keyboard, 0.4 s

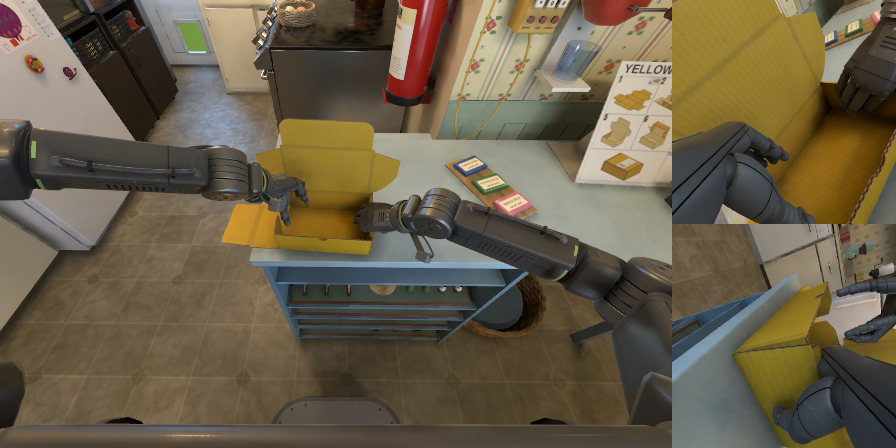R 86 518 382, 3 86 51, -100 -1 8, 3, tips 10 36 101, 16 52 104, 3 53 104, -11 53 102, -24 53 92. L -88 447 376, 14 99 -4, -46 3 -89, 60, tips 13 -6 106, 17 -76 108, 4 -81 105, -10 -84 102, -22 -81 89. Base. Head 0 52. Camera 1342, 0 80 60, 100 0 0

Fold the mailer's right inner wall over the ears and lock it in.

R> x3 thumb 0 -1 1 L> z14 thumb 0 7 -1 index 0 -2 -1 middle 0 -2 0
